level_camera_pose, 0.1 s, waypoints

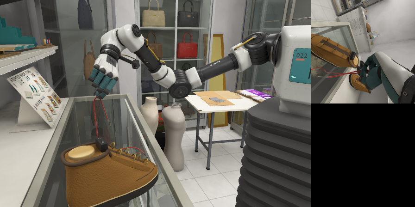R -175 177 594, -48 81 -34, 47 -9 -88, 0, tips 17 40 108, 19 51 108, 7 45 63, -10 43 56, -22 41 51. Base. Camera 446, 0 31 95, 100 0 0
R456544399452581466547491412000t500500500i500500500m500500500r500500500l500500500 B500500500

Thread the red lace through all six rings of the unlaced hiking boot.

R457544395453582467547491412000t505525480i506478480l501500501
